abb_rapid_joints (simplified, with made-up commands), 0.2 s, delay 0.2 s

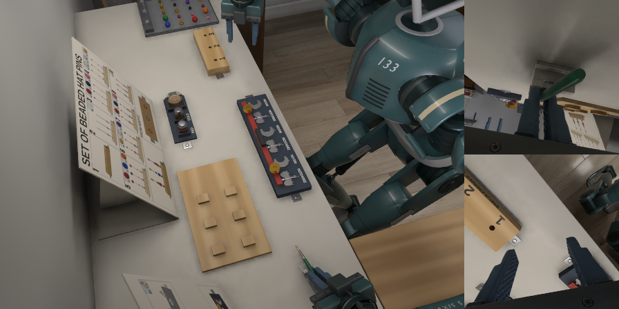R joints 129 73 -110 122 -72 99 -15, 348 -313 132, 1 0 -100, -89 45 -1, 60. L joints 77 92 -92 95 -33 70 -95, 383 378 23, 16 -80 -58, 98 19 0, 7. Torso joints 247. Base. Camera 612 661 843, -14 -61 -78, -97 25 -3
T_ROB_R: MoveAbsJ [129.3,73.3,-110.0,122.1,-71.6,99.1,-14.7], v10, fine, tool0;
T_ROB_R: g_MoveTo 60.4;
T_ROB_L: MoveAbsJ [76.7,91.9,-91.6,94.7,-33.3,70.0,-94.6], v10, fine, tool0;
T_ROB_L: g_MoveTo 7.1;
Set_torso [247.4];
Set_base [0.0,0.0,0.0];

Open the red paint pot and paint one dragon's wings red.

T_ROB_R: MoveAbsJ [122.9,56.1,-108.0,111.9,-70.1,92.5,-16.1], v400, fine, tool0;
T_ROB_L: MoveAbsJ [81.2,93.9,-83.4,96.6,-35.2,77.1,-83.9], v200, fine, tool0;
T_ROB_L: g_MoveTo 0.5;
Set_base [0.0,-0.1,0.0];
